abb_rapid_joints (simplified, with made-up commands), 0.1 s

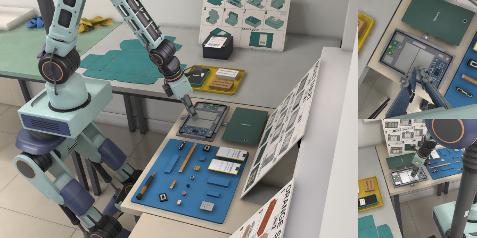R joints -9 20 8 132 29 13 -55, 431 155 825, 23 22 -95, 67 -74 -1, 10. Torso joints 283. Base. Camera 889 -959 1642, -35 75 -57, 93 37 -8
MoveAbsJ [-8.6,20.2,7.5,132.3,29.4,12.8,-54.7], v10, fine, tool0;
g_MoveTo 10.0;
Set_torso [282.7];
Set_base [0.0,0.0,0.0];

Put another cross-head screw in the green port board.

MoveAbsJ [-23.4,21.3,-5.4,128.1,17.7,18.8,-32.4], v600, fine, tool0;
Set_base [0.0,-0.1,0.0];
